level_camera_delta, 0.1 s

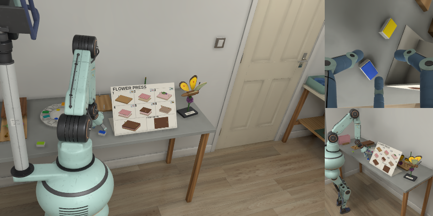R -254 1054 1395, 14 82 55, 92 -31 24, 61, tips 0 -38 147, 33 19 147, -33 19 147. Base. Camera 1113, 7 54 84, 99 -12 0

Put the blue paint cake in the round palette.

R501499491502505503499t500499500i500500500m500500500 B500500500
